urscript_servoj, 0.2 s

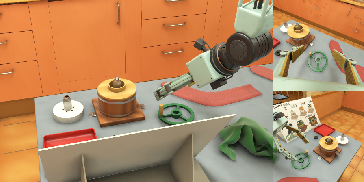R joints -16 42 134 -6 -41 1, 774 242 113, 66 27 -71, 38 -93 0, 131. Torso joints 156. Camera -110 643 706, 81 -25 -53, -29 -96 1
servoj([-0.2821, 0.7297, 2.3431, -0.1127, -0.7199, 0.0138])
rq_move(65)
set_torso([0.156])

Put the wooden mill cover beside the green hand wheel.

servoj([-0.3175, 0.6596, 2.2950, -0.1023, -0.5939, 0.0347])
rq_move(107)
